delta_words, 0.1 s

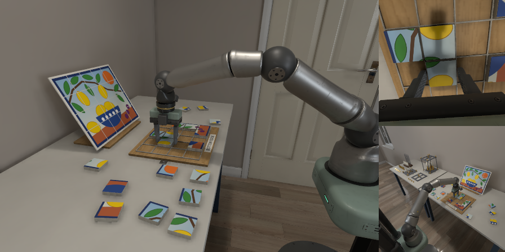R -79 386 791, 0 100 0, 97 0 -23, 60. Base. Camera 415, 1 38 92, 100 -2 0

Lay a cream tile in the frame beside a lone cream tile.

R up 5 B500500500
